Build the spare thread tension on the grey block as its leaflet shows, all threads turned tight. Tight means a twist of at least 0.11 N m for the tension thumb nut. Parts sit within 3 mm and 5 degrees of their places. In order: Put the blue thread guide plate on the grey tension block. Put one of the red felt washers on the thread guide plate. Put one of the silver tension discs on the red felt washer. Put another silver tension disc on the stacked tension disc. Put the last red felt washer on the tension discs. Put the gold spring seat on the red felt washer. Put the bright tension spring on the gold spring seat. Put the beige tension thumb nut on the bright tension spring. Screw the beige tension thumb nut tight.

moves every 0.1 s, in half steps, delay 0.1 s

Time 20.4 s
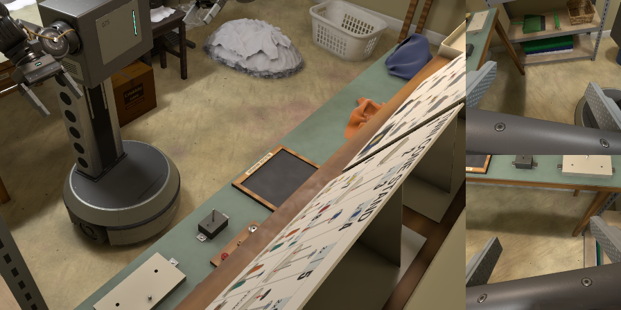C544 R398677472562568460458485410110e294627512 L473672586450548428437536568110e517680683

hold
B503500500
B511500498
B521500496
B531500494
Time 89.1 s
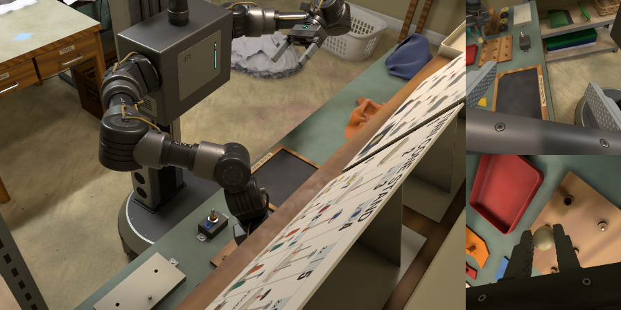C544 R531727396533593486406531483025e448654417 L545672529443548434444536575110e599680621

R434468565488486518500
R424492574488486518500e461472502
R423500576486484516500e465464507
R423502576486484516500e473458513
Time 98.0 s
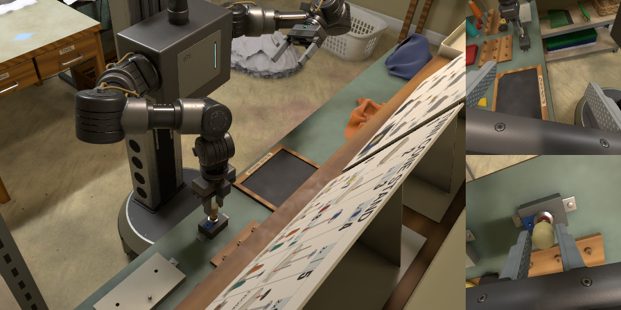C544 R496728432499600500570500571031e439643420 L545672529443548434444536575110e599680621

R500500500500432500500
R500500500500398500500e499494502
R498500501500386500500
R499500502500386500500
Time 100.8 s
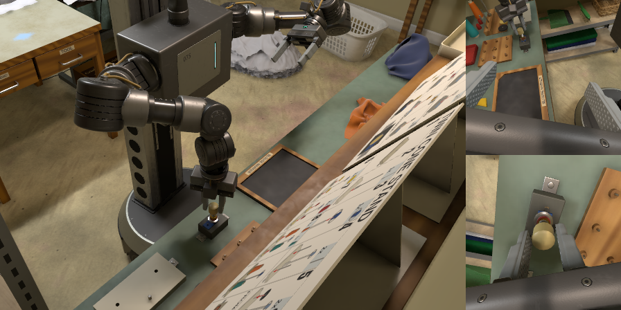C544 R496728432500600500600500499031e439638422 L545672529443548434444536575110e599680621

R498500501500454500500
hold
hold
hold
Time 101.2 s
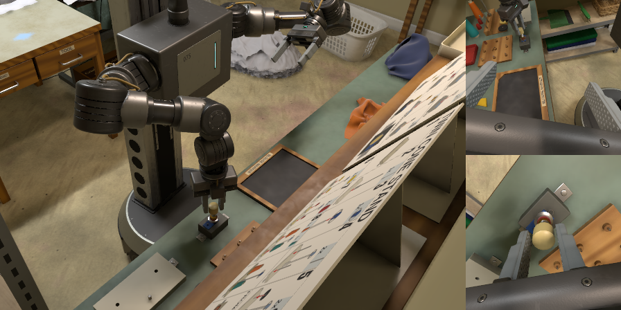C544 R496728432500600500596500529031e439639422 L545672529443548434444536575110e599680621

R500500500500500500489
hold
hold
hold
hold
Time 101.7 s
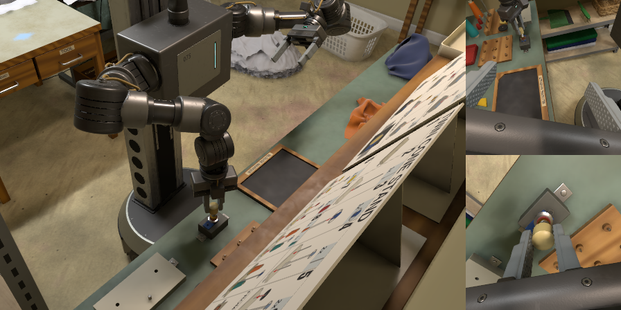C544 R496728432500600500596500529025e439639422 L545672529443548434444536575110e599680621

R500498500500500500493
R500500500500526500504
R500500500500570500500
R500500500500600500500
R500500500500612500500e499504498
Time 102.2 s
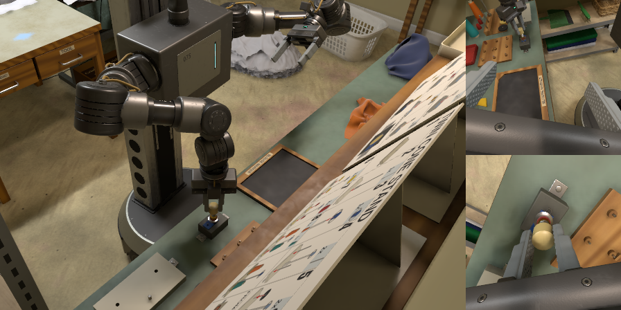C544 R496728432500600500599500487025e439640421 L545672529443548434444536575110e599680621

R500500500500614500500
R500500500500614500500
R500500500500614500500
R500500500500616500500e499502498
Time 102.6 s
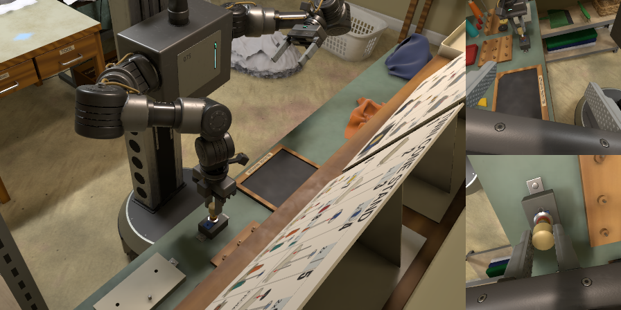C544 R496728432500600500558500419025e439641421 L545672529443548434444536575110e599680621

R498500501498614501500
R498500501498614501500
R498500501500614500500
R498500501499614498500e500504500
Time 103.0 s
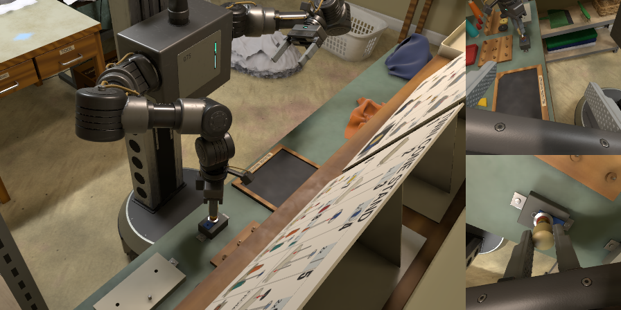C544 R496728432500600500479500402025e439643420 L545672529443548434444536575110e599680621

R498500501498614501500
R498500501498616501500
R498500501500616500500
R499500502500612500500e501494502
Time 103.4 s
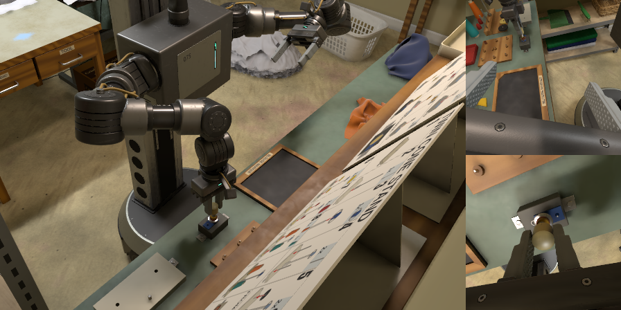C544 R496728432500600500420500440025e439643420 L545672529443548434444536575110e599680621

R499500502500614500500e502482508
R501500502500614500500
R501500502500614500500e500500500
R501500502500614500500
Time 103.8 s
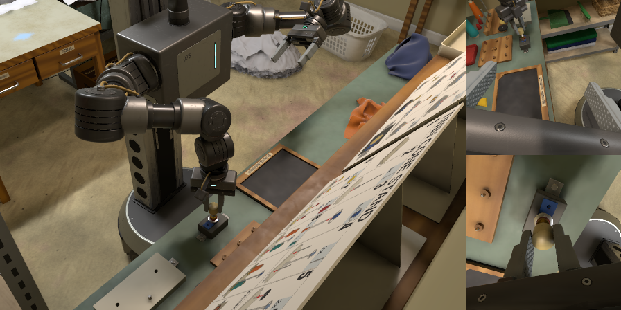C544 R496729432500600500404500529025e439642420 L545672529443548434444536575110e599680621

R501500502500612500500
R501500502500614500500e499504498
R501500502500614500500
R501500502500614500500
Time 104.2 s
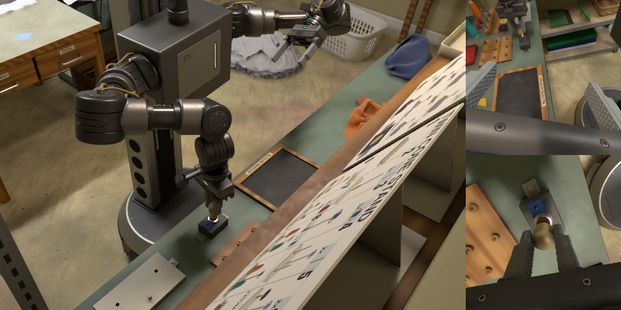C544 R496729432500600500447500585025e439643420 L545672529443548434444536575110e599680621

R501500502499614498500e499492504
R500500500499614498500e500484508
R500500500500614500500
R500500500500614500500
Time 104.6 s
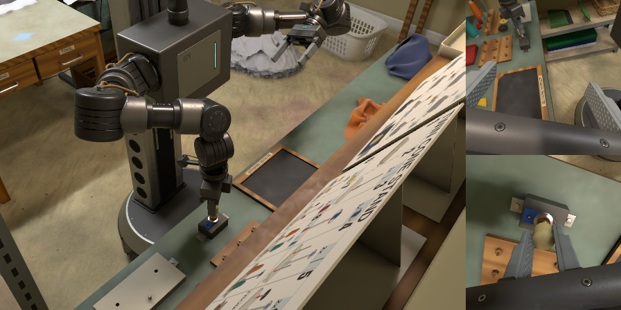C544 R496729432500600500536500593025e439642420 L545672529443548434444536575110e599680621

R500500500500588500500e502502499
R500500500500546500500
hold
hold
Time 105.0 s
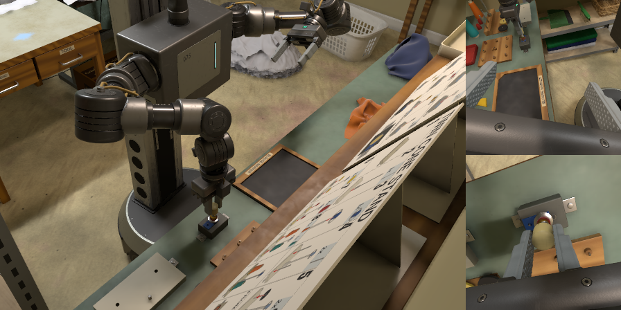C544 R496729432500600500570500571025e439643420 L545672529443548434444536575110e599680621

hold
R500500500500500500510
R500500500500500500506
hold
hold
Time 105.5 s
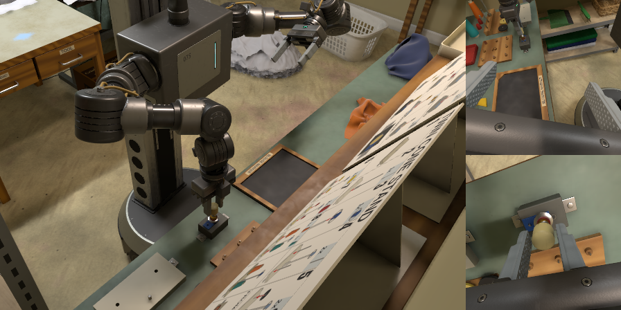C544 R496729432500600500570500571033e439643420 L545672529443548434444536575110e599680621

R500500500500476500500
R500500500500432500500
R500500500500398500500e501492504
R500500500500386500500
